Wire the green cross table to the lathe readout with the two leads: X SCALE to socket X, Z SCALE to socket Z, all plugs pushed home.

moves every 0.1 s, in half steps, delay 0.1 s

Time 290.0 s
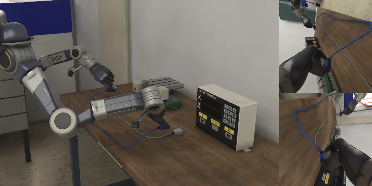C519 R522650584558576530451503587013t516528624i516567625m506545562r490543555l478542550e435625534 L463645681557577529457497590013t515472624i516433625m506455562r490458556l478458551e356628714

hold
hold
B503498500
B511492500
B523484500
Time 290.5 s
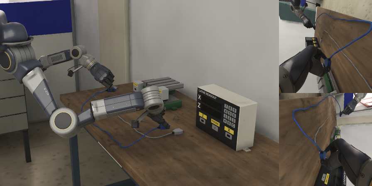C519 R522650584558575530451503587013t516528624i516567625m506545562r490543555l478542550e436625534 L463645681557577529457497590013t515472624i516433625m506455562r490458556l478458551e356628714

R506504498 B534476500
B542470500
B547467501
B547467501
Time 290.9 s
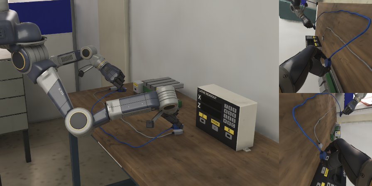C519 R538650582558575530451503587013t516528624i516567625m506545562r490543555l478542550e452625532 L479645679557577529457498590013t516472624i516433625m506455562r490458556l478458551e373628712

B544469500
B538474500
B529480500
B517488500
